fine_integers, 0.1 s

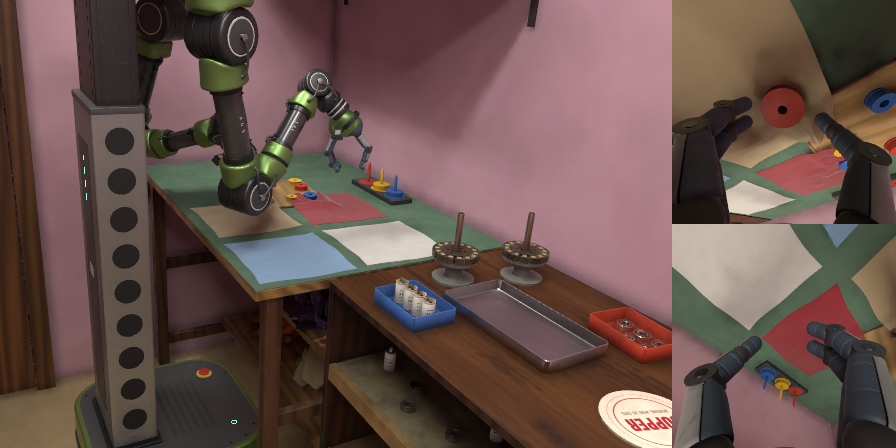R 485 -115 983, 20 2 -98, -77 62 -15, 49, tips 0 -34 145, 12 33 146, -12 33 146. L 280 109 845, 18 -3 -98, 67 73 10, 69, tips 0 43 145, 12 -42 147, -12 -43 147. Base. Camera -405 -1582 1445, 47 81 -35, 87 -48 6
48523,-11471,98252,-12835,26494,-1002,4936,0,-3358,14496,1152,3288,14649,-1151,3288,14649,27998,10891,84535,10831,27551,522,6905,0,4341,14507,1152,-4249,14659,-1152,-4301,14678,0,0,0

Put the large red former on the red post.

48505,-11479,98261,-12835,26492,-1005,4975,0,-3385,14499,1151,3342,14676,-1151,3342,14676,28118,10822,83888,10813,27481,464,6939,0,4317,14509,1151,-4236,14662,-1152,-4336,14679,12,2,0
